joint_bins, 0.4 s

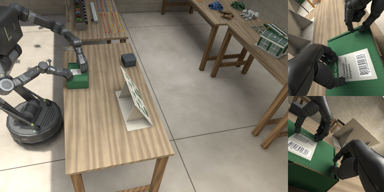R joints 36 40 -70 111 -15 -57 78, 492 -104 100, 47 11 -88, 87 12 48, 2, tips 15 35 124, 16 61 126, 7 43 74, -10 40 66, -22 39 60. L joints 59 20 -67 73 66 -57 -13, 545 17 99, -2 2 -100, -54 84 3, 50, tips 15 -14 125, 21 -79 125, 5 -79 125, -12 -80 122, -27 -82 109. Torso joints 374. Base. Camera 1044 -1487 1324, 2 72 -70, 99 5 9

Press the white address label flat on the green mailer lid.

128 128 128 128 128 128 128 31 128 127 128 128 128 128 128 128 128 128 128 128 128 128 128 123 154 128 153 134 129 127 135 128 128 128 128 128 128 127 128 128 128 128 128 128 128 128 129 128 128 128
